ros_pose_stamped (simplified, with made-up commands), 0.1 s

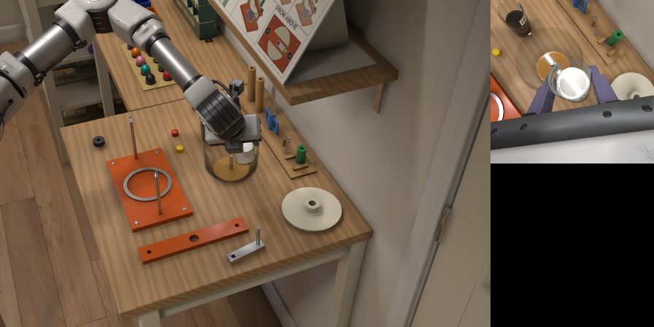R 775 -73 140, 42 44 -80, 87 -45 21, 50. Base. Camera 347 -1037 1028, 30 68 -67, 92 -40 2
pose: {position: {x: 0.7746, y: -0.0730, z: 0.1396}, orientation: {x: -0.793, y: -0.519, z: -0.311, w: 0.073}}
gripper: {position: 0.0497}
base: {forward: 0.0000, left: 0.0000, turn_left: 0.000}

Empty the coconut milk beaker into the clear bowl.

pose: {position: {x: 0.7739, y: -0.0730, z: 0.1400}, orientation: {x: -0.787, y: -0.543, z: -0.289, w: 0.041}}
gripper: {position: 0.0402}
base: {forward: -0.0001, left: 0.0000, turn_left: 0.000}
